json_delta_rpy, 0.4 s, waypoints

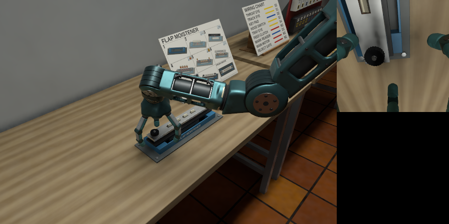R 469 272 79, 0 0 -100, -90 44 0, 106, tips 0 -61 153, 53 31 153, -53 31 153. Base. Camera -81 563 590, 71 -43 -56, -55 -84 -5

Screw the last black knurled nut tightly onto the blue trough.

{"arm": {"position": {"x": 26.7, "y": -0.6, "z": 2.7}, "rotation": {"roll": 0.2, "pitch": 0.0, "yaw": 29.6}, "grip": 0.50, "thumb": {"thumb_x": 0.0, "thumb_y": 11.9, "thumb_z": 0.0}, "index": {"index_x": -16.7, "index_y": -9.9, "index_z": 0.0}, "middle": {"middle_x": 16.7, "middle_y": -9.9, "middle_z": 0.0}}}
